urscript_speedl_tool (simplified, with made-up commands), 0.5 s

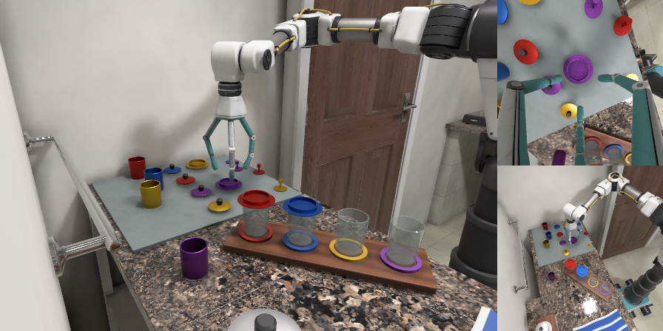R -46 326 833, 0 100 0, 91 0 -41, 83, tips 0 -47 199, 41 24 199, -42 24 199. Base. Camera 1310, 0 35 94, 100 -1 0

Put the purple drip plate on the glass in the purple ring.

speedl(in_tool([0.025, -0.020, 0.028, 0.00, 0.00, 0.00]), a=5)
rq_move(134)
set_thumb([0.000, 0.000, 0.000])
set_index([0.000, 0.000, 0.000])
set_middle([0.000, 0.000, 0.000])
set_base([0.000, 0.000, 0.000])
